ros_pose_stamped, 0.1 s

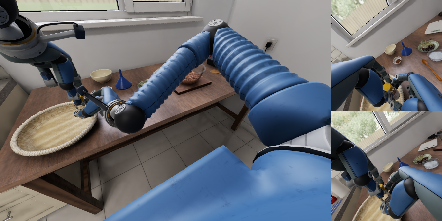R 595 72 112, 48 76 -43, 84 -55 -3, 34, tips 27 44 198, 42 103 200, 11 105 199, -19 69 90. L 596 73 179, 0 5 -100, -100 -2 0, 27, tips 27 -49 198, 42 -102 199, 10 -102 199, -19 -69 90. Camera 91 -43 444, 65 -37 -67, -49 -87 0
right_pose: {position: {x: 0.5955, y: 0.0718, z: 0.1118}, orientation: {x: -0.747, y: -0.396, z: -0.463, w: 0.265}}
right_gripper: {position: 0.0339}
right_thumb: {thumb_x: 0.0268, thumb_y: 0.0441, thumb_z: 0.1976}
right_index: {index_x: 0.0419, index_y: 0.1029, index_z: 0.1996}
right_middle: {middle_x: 0.0115, middle_y: 0.1050, middle_z: 0.1994}
right_ring: {ring_x: -0.0185, ring_y: 0.0691, ring_z: 0.0902}
left_pose: {position: {x: 0.5957, y: 0.0729, z: 0.1790}, orientation: {x: -0.713, y: 0.701, z: 0.016, w: 0.017}}
left_gripper: {position: 0.0272}
left_thumb: {thumb_x: 0.0273, thumb_y: -0.0489, thumb_z: 0.1975}
left_index: {index_x: 0.0423, index_y: -0.1020, index_z: 0.1995}
left_middle: {middle_x: 0.0103, middle_y: -0.1019, middle_z: 0.1993}
left_ring: {ring_x: -0.0188, ring_y: -0.0686, ring_z: 0.0901}

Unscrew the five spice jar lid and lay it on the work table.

right_pose: {position: {x: 0.5962, y: 0.0735, z: 0.1123}, orientation: {x: -0.764, y: -0.363, z: -0.473, w: 0.248}}
right_gripper: {position: 0.0191}
right_thumb: {thumb_x: 0.0297, thumb_y: 0.0743, thumb_z: 0.1883}
right_index: {index_x: 0.0397, index_y: 0.0885, index_z: 0.1960}
right_middle: {middle_x: 0.0111, middle_y: 0.0910, middle_z: 0.1945}
right_ring: {ring_x: -0.0185, ring_y: 0.0692, ring_z: 0.0902}
left_pose: {position: {x: 0.5966, y: 0.0726, z: 0.1796}, orientation: {x: -0.842, y: 0.538, z: 0.016, w: 0.027}}
left_gripper: {position: 0.0118}
left_thumb: {thumb_x: 0.0298, thumb_y: -0.0769, thumb_z: 0.1885}
left_index: {index_x: 0.0399, index_y: -0.0889, index_z: 0.1953}
left_middle: {middle_x: 0.0100, middle_y: -0.0874, middle_z: 0.1935}
